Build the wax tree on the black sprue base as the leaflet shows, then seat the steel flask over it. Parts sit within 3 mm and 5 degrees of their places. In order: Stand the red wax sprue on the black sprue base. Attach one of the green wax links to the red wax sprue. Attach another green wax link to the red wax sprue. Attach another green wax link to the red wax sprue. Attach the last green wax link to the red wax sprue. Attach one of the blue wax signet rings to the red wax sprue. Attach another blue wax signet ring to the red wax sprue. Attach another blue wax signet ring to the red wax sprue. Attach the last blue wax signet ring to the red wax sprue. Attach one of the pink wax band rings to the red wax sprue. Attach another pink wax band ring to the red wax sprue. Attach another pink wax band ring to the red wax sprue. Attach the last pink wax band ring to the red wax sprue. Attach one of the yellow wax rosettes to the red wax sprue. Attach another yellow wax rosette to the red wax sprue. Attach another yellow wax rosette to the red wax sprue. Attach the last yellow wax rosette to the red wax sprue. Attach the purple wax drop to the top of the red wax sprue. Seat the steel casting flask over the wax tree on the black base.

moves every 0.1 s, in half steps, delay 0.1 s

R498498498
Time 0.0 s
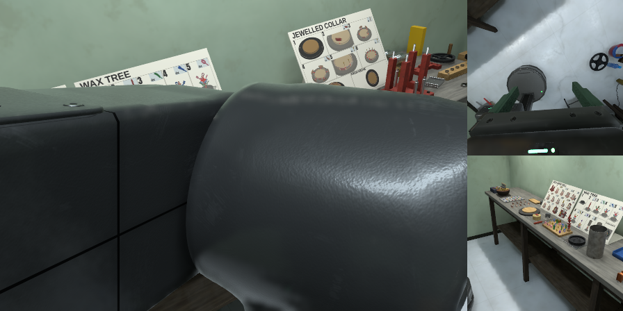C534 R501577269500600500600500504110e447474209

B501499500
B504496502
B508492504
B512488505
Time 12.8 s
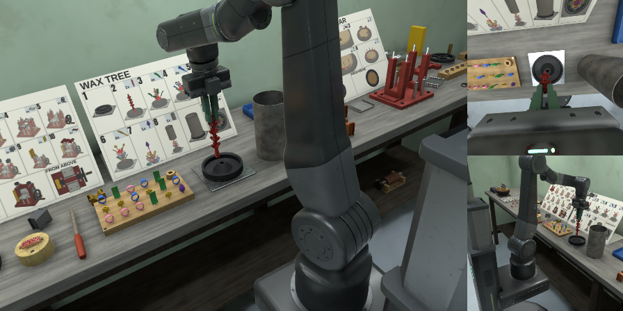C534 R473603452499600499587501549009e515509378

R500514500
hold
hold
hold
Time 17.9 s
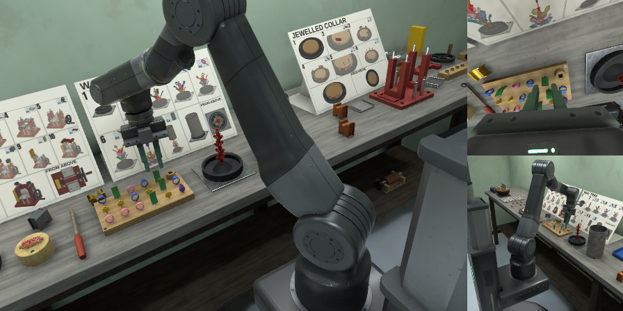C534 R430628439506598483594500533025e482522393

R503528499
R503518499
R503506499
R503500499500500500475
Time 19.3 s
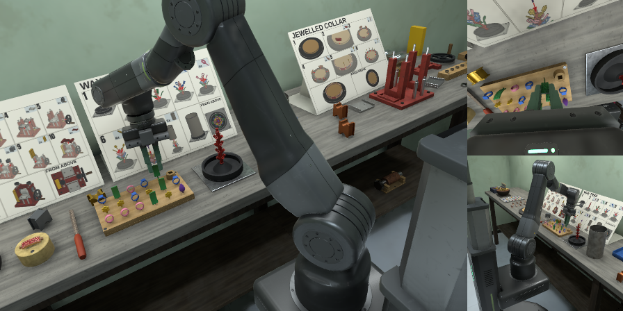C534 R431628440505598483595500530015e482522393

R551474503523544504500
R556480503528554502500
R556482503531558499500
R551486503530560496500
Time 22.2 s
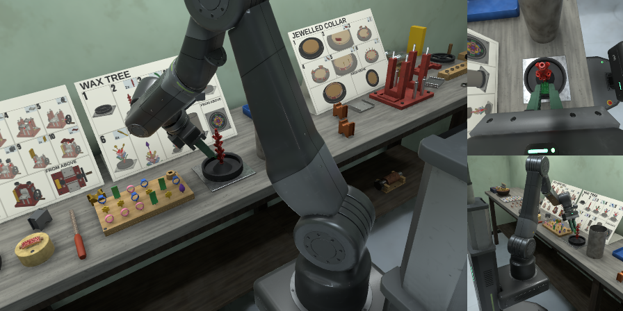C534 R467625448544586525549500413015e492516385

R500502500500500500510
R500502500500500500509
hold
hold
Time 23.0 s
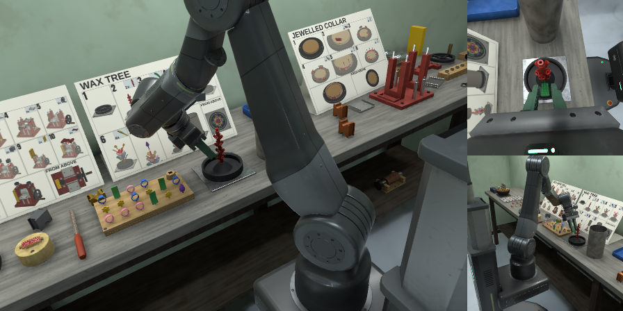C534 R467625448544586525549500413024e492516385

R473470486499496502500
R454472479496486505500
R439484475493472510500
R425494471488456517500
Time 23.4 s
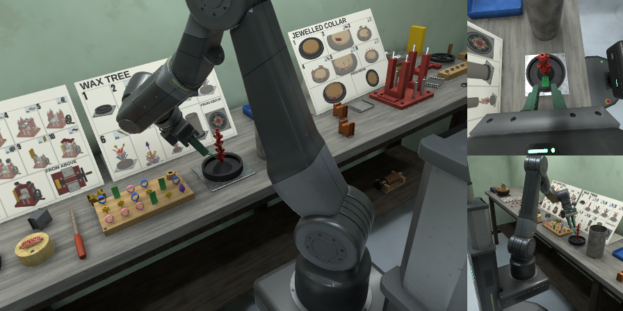C534 R461621446541587526553500415024e493515382

R417498469482442520500
R417500469478436521500
R421500471475434517500
R424502474472434514500
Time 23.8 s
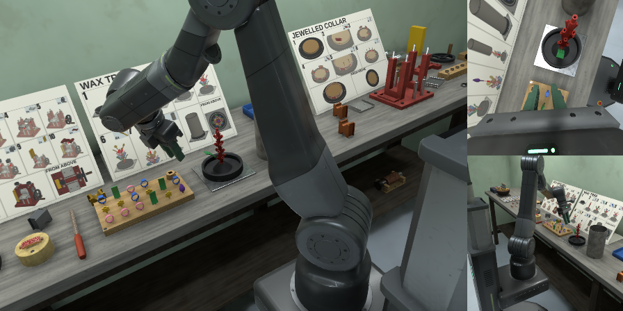C534 R444620439519594527581500442024e494514378

R426502475471434511500
R428502474470436508500
R426502473469436506500
R422504473469434501500
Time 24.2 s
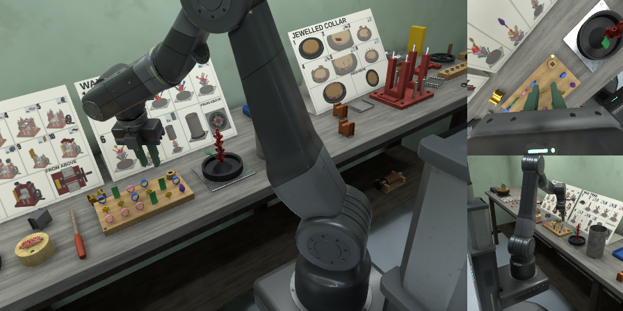C534 R428620434502599511599499486024e491515380

R420504473470436498500
R425506472474442495500
R433510474478452495500
R455522482485466495500
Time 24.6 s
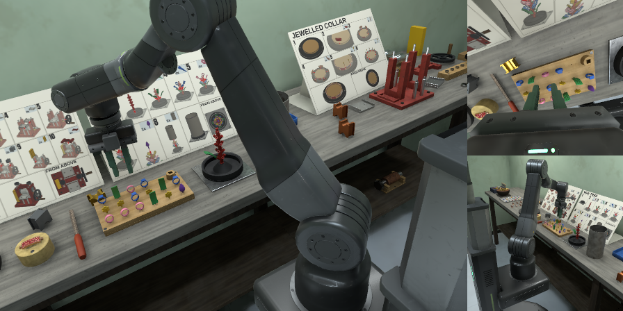C534 R411622428504600491595499532024e477523385

R482530492490478498500
R499520497
R503506499
hold
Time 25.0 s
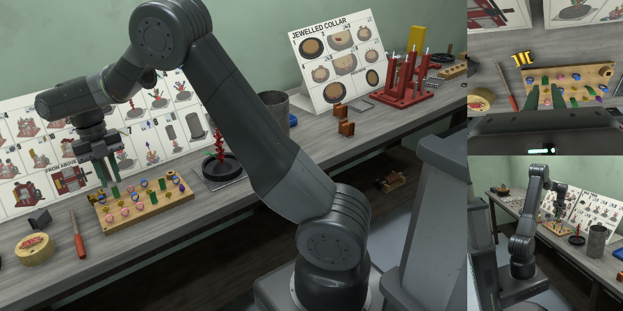C534 R405627426508598484587500549024e469529388

hold
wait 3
R504498500
hold
hold
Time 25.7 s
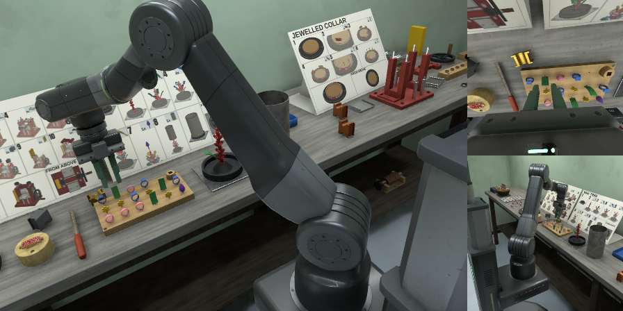C534 R405627425508598484587501548024e469528388

hold
R502512501498500499500
R502526501
R502530501499500497500
R503522499
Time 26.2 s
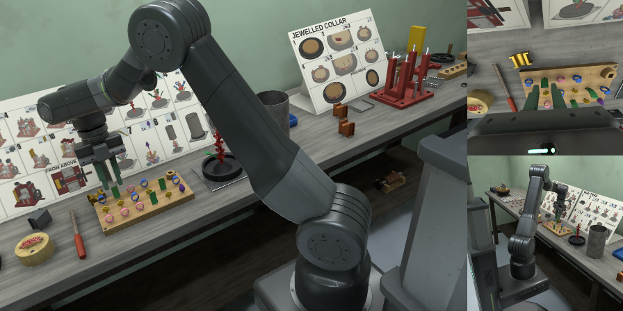C534 R405630426509598483587500549024e468530388

R501512498
R503504499499500502476
R503498499
R503496499500500500500
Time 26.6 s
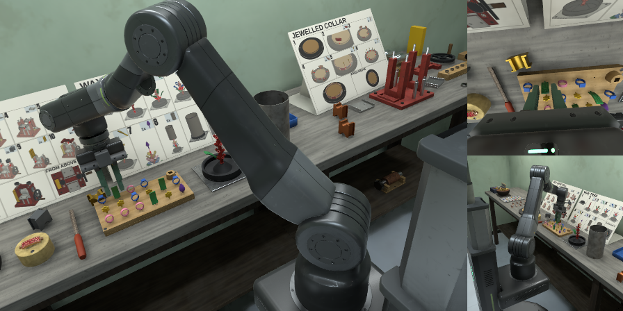C534 R405633426509598483587500549024e466531389

hold
hold
hold
R503496499
R502480501
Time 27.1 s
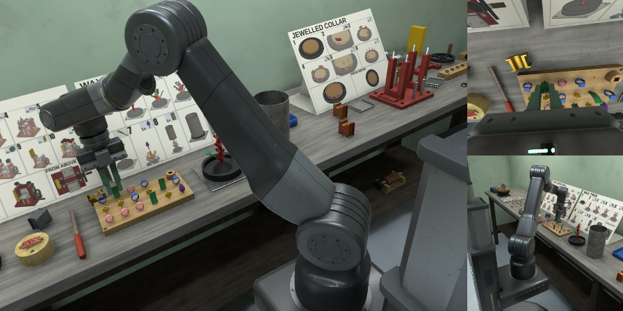C534 R405633426510598483587500549015e466531389

R504462502
R513452501504500502500
R527450503508500506500
R557458510514500508500
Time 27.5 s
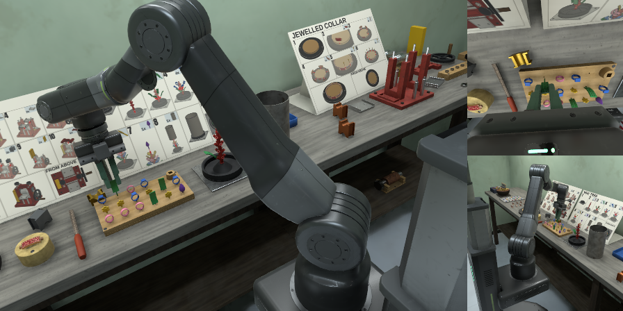C534 R406627426509598484587500549015e469529388

R589470516517500510500
R610480519523500513500
R618484521528500515500
R623488520533500515500
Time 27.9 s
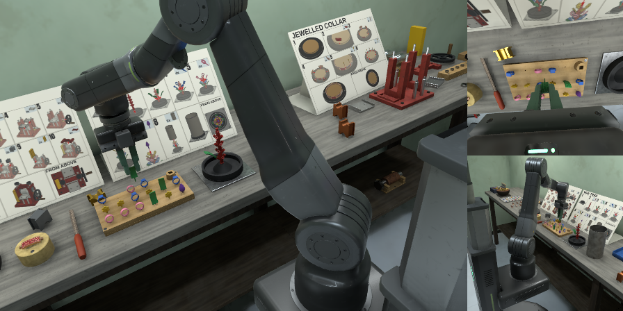C534 R422620429501600496587501548015e486517382

R623492519532500517500
R623494520532500517500
R624496523532500517500
R624498523530500516500
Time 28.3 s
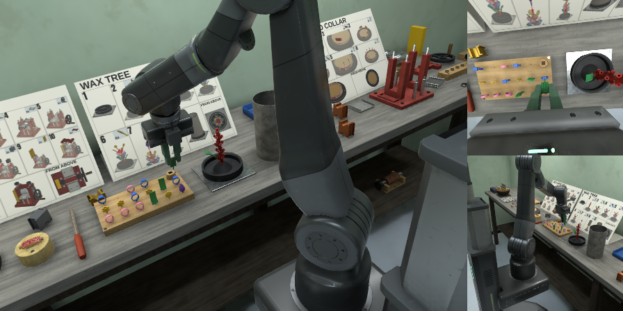C534 R448619434489598519587501549015e511508372

R619498523528500515500
R606500524526500512500
R586504524520502509500
R550514525513502506500
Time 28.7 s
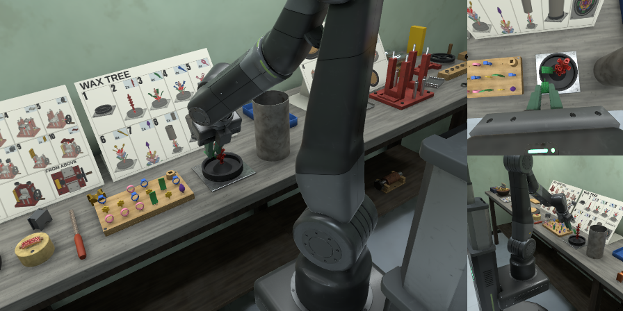C534 R473618439478590538587501549015e529506362

R515524524
R499518517503500499500
hold
hold
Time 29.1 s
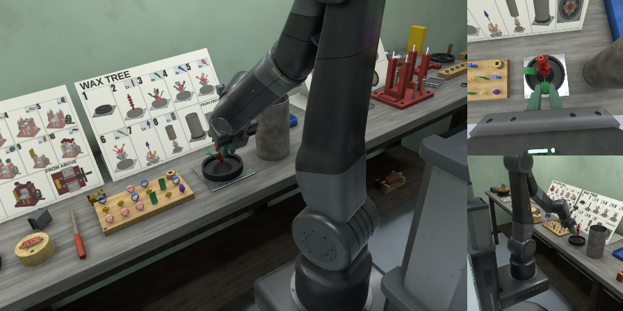C534 R479622443476587543587500549015e528506363

R501500498
R500502500
R497504503
R496506505502500501500
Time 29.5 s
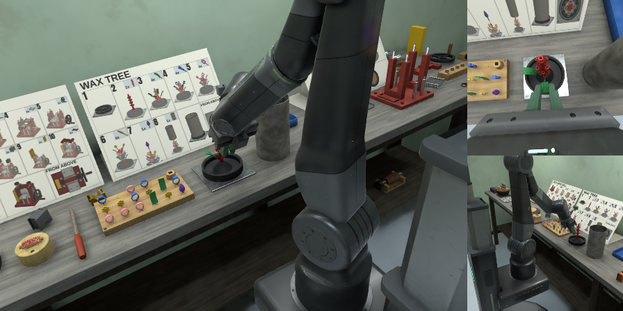C534 R479622443476587544587500549015e528506363

R495508506
R498508505
R498506505
R498506505
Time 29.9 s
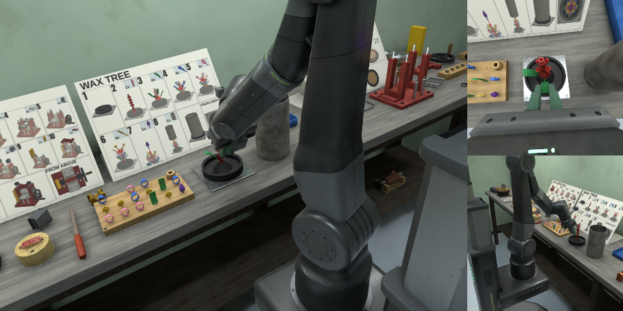C534 R478624444475586544587500549015e526506365

R498506505
R498506505
hold
hold
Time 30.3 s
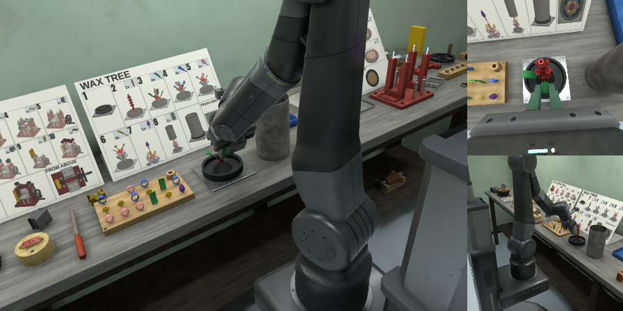C534 R477625445475586544587500549015e524507367

hold
R500502500500500500510
R500502500500500500509
hold
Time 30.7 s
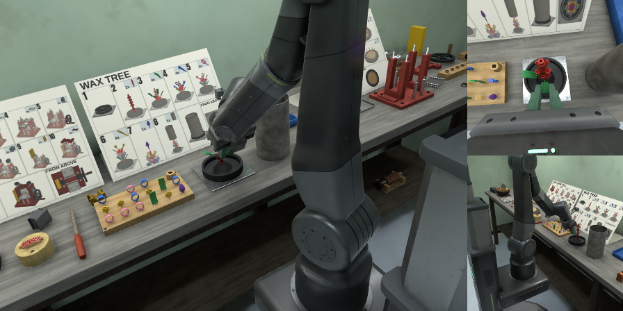C534 R477625445475586544587500549015e524507367

hold
hold
hold
R503496499
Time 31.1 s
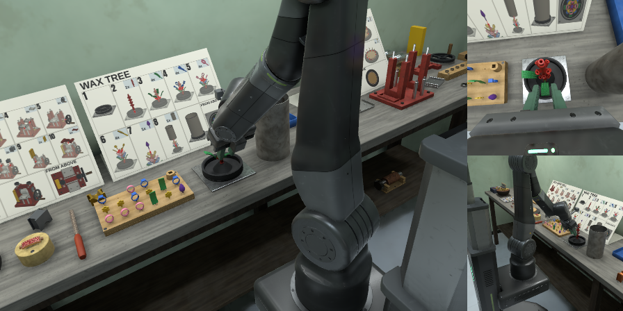C534 R477625445475586544587500549024e524507367

R508482488
R511468476500498500500
R496472470499484497500
R477486472497468497500
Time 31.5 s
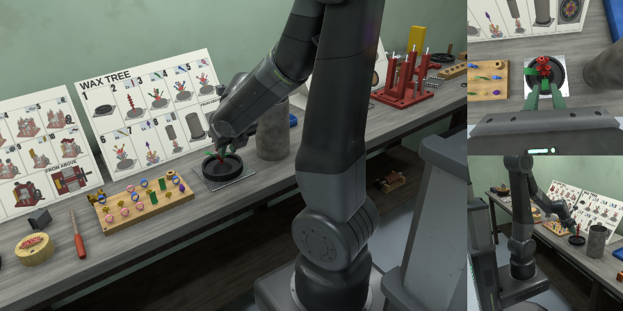C534 R479621442475586544586500551024e528506363

R466496478494452495500
R463498479494442495500
R461500480494434495500
R462500478496430494500
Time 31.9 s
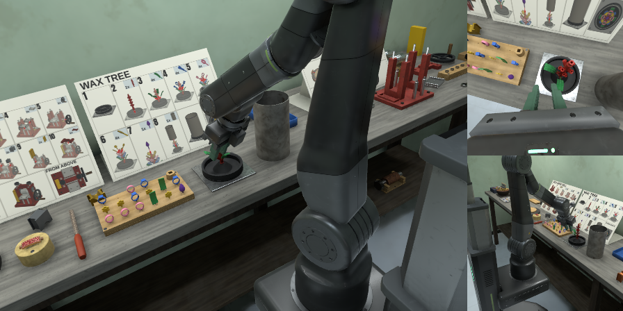C534 R472620437464589530563499578024e530506361

R461500480496428494500
R464500482497426492500
R466500483497426492500
R468500483499426493500
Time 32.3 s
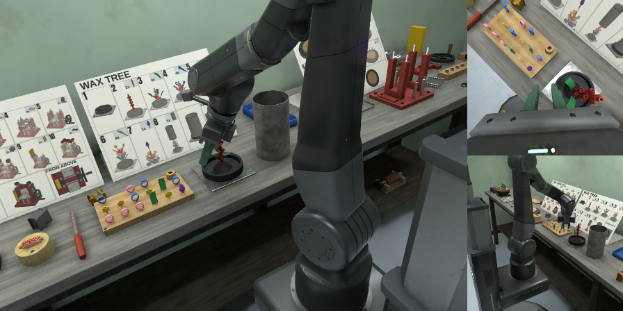C534 R464620433459591507514499599024e525507366

R468500483501426494500
R468502483501428492500
R469502482501428492500
R469500482503428493500
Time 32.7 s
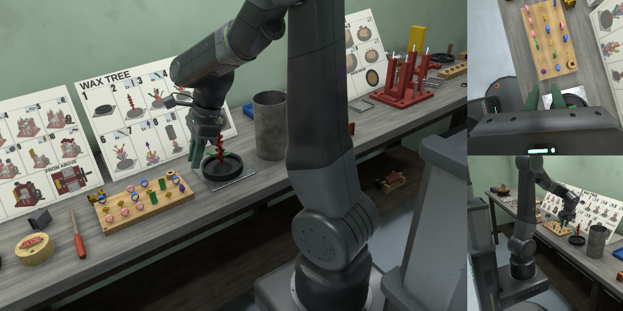C534 R457620429467593487461500592024e517508374

R470500484505428494500
R470502484505428494500
R470502484506428496500
R469500482506428496500
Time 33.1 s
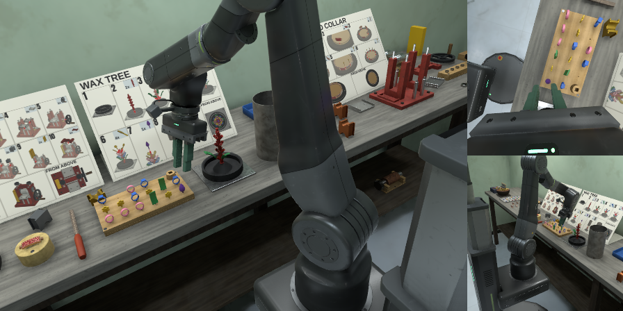C534 R450621426482595476419500559024e508510380

R469500482506428496500
R466502483507428499500
R466502483508428501500
R465502480508428501500
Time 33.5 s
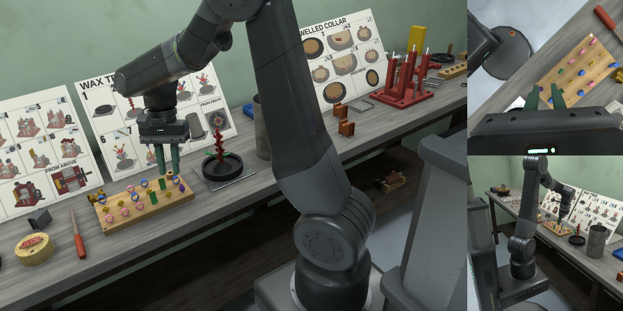C534 R443621422498597475400500509024e500512382

R465502480508430501500
R463504479508432501500
R468506483505442502500
R473508486504454502500
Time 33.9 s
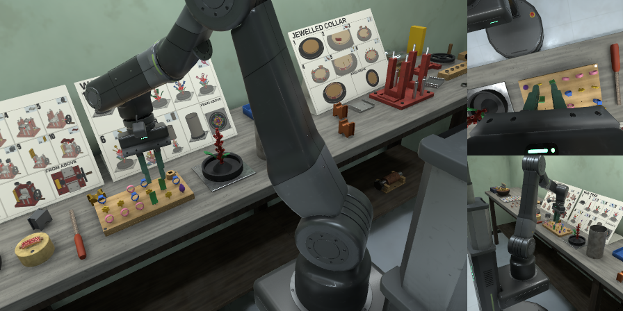C534 R435622418508598483409500459024e493514380

R486516492503466503500
R495526496503474503500
R501520498501484503500
R503508499
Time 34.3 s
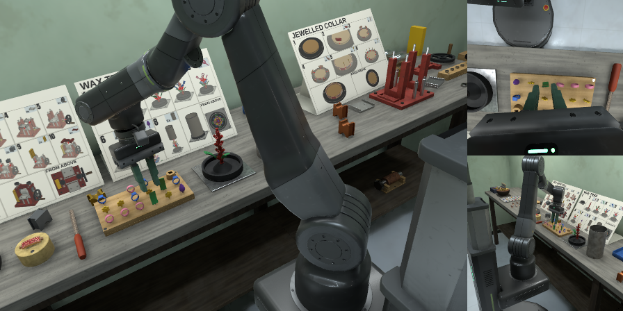C534 R432626416510599487421500438024e489516379

hold
hold
R502514501499500497500
R502528501497500497500
